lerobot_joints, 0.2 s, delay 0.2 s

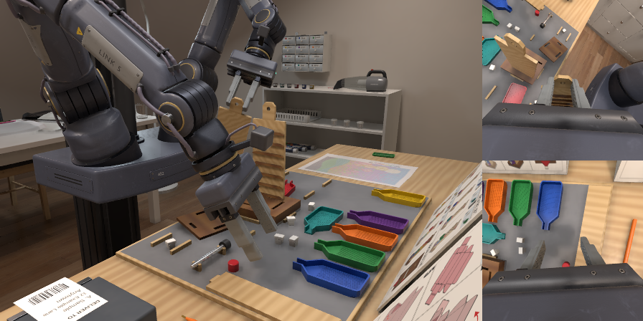R joints 27 40 18 94 -27 24 -7, 580 -266 80, 41 23 -88, 20 -97 -16, 62. L joints 6 13 27 121 19 42 -57, 347 15 237, 0 -64 -77, -89 -36 29, 29. Torso joints 536. Base. Camera 853 -721 354, -54 80 -28, 83 56 -1
{"right_j1.pos": 26.6, "right_j2.pos": 40.2, "right_j3.pos": 18.3, "right_j4.pos": 94.3, "right_j5.pos": -26.6, "right_j6.pos": 24.0, "right_j7.pos": -6.7, "right_grip.pos": 56, "left_j1.pos": 6.2, "left_j2.pos": 13.1, "left_j3.pos": 26.6, "left_j4.pos": 121.1, "left_j5.pos": 19.2, "left_j6.pos": 41.9, "left_j7.pos": -56.9, "left_grip.pos": 26, "t1.pos": 535.8, "forward.pos": 0.0, "left.pos": 0.0, "turn_left.pos": 0.0}

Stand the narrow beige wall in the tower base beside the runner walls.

{"right_j1.pos": 14.0, "right_j2.pos": 44.5, "right_j3.pos": 3.8, "right_j4.pos": 82.3, "right_j5.pos": -29.9, "right_j6.pos": 36.1, "right_j7.pos": 8.1, "right_grip.pos": 57, "left_j1.pos": 10.6, "left_j2.pos": 10.9, "left_j3.pos": 34.7, "left_j4.pos": 124.1, "left_j5.pos": 35.1, "left_j6.pos": 40.2, "left_j7.pos": -79.3, "left_grip.pos": 0, "t1.pos": 535.8, "forward.pos": 0.0, "left.pos": 0.0, "turn_left.pos": 0.0}
